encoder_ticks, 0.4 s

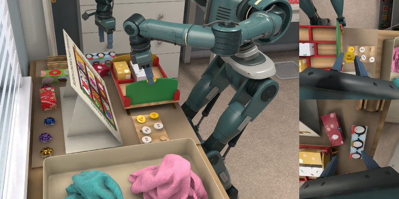R joints 91 47 -96 88 -88 84 31, 512 -259 136, -1 1 -100, 17 -98 -1, 72. L joints 96 30 -98 84 -75 99 34, 467 161 178, -26 10 -96, 33 94 1, 33. Torso joints 356. Base. Camera 898 1141 817, -33 -76 -56, -92 38 4
3083,2584,953,3053,1043,3009,2401,72,3145,2390,929,3002,1191,3179,2437,33,356,0,0,2048

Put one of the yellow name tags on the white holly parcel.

3076,2595,920,2986,1041,2971,2509,72,3148,2238,954,3030,1185,3104,2601,29,357,0,0,2048
